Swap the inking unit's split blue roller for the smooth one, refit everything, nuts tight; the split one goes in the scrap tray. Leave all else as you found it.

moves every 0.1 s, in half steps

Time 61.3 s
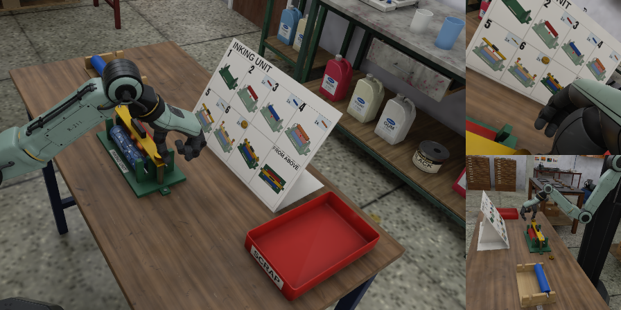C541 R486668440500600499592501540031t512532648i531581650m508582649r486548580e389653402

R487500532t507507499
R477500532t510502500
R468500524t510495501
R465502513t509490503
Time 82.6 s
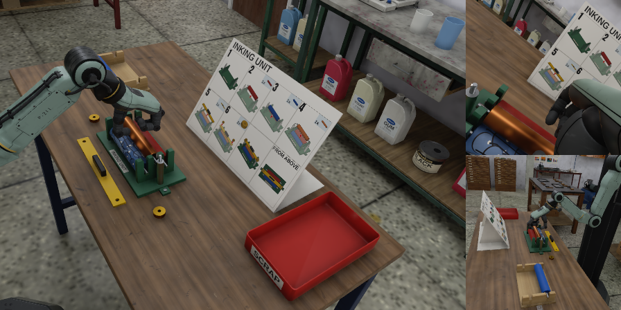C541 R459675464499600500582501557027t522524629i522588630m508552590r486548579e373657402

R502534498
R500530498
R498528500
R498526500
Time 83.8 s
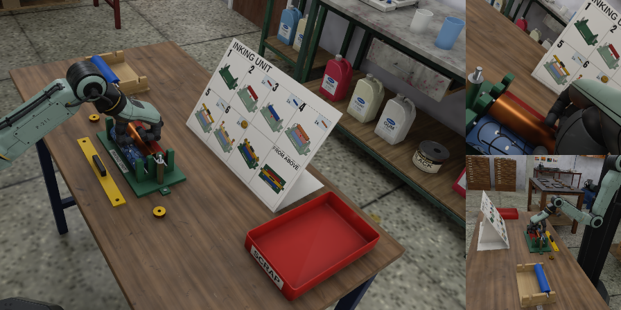C541 R459682464500600500582500557018t522530629i523581630m508552589r486548579e370658400

Rt500502500i500495500
Rt500498500i500499500
Rt501510496i502489495m500500499r500500498
Rt502522491i504479489m500500496r500500496
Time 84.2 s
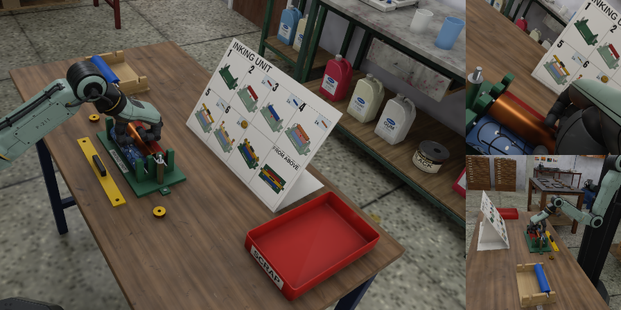C541 R459682464500600500583500556015t522531628i523578630m508552588r486548579e370658400

Rt504531485i506472483
Ri506473484m500500496r500500496
Rt504531484i506471483m500500496r500500497
Rr500500497
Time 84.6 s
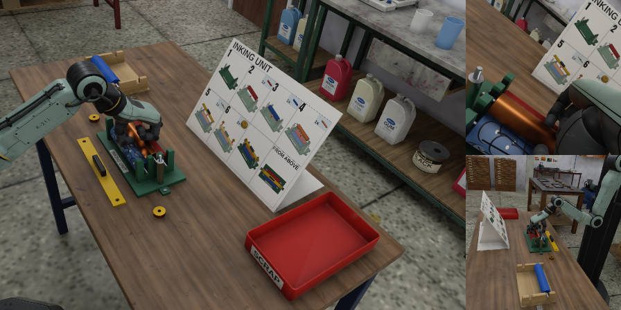C541 R459682464500600500582500557014t522533629i523579630m508552583r486548574e370658400

Rm501500496r500501497
R500504502
R500496502i506470482m500500496r500501497
R500484502
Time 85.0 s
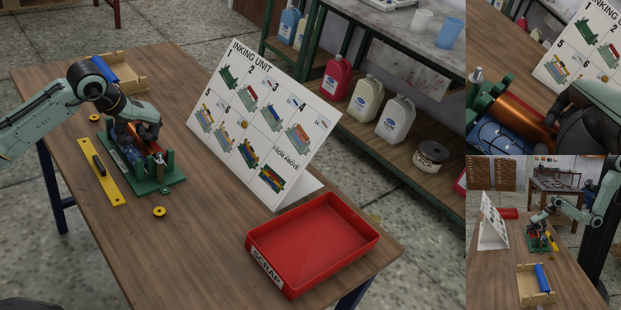C541 R459682464499600500582501557013t522533629i523579631m508552578r486550570e370658400

R500474502m500501497r500501497
R500462500
R500444498
R499428506i507470481m500501499r500501499
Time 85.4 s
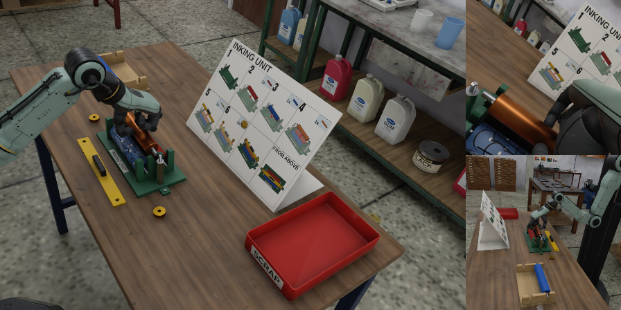C541 R459672464500600500582500557014t523533630i523579631m508553576r486550568e373657402

R492434539
R481454574498500502500
R474476597497500504500
R472490606
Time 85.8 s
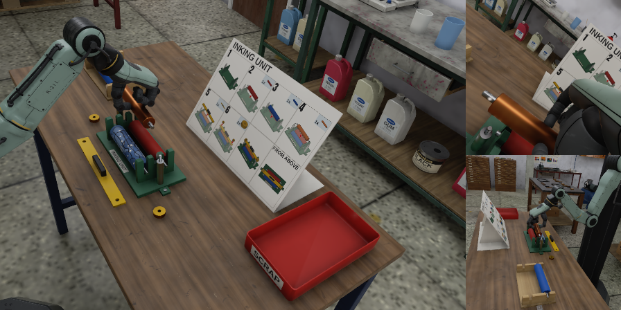C541 R454664480498600498583502556014t523533630i523579631m508554576r486551567e380655411

R469494608499500504500
R470494606
R472494606500498502500
R472496606500498502500
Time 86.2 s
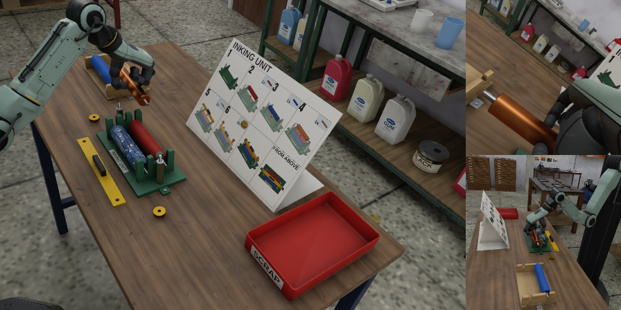C541 R448664504496600497582505557014t523533630i523579631m508554576r486551567e383650424

R469496608500500502500
R469498608500500502500
R470502606500500502500
R472506606501500504500
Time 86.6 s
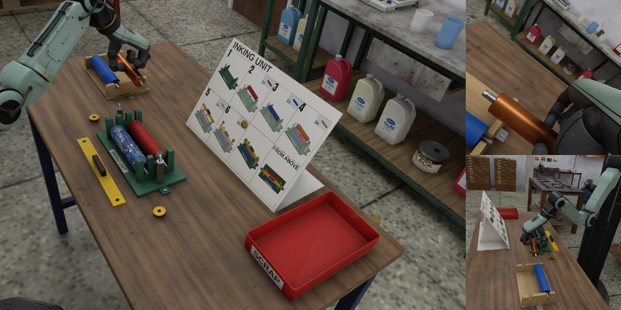C541 R440665528494600495582508556014t523533630i523579631m508554576r486551567e385643439

R472510606501500504500
R474514603500500502500
R473518599500500502500
R474518595502500502500
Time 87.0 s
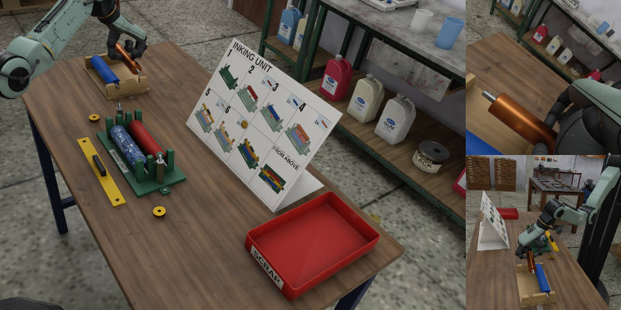C541 R434669550491599493582512556014t524533630i523579631m508554576r486551567e385633455

R478520585502500502500
R482522574
R486528558502500500500
R491536533
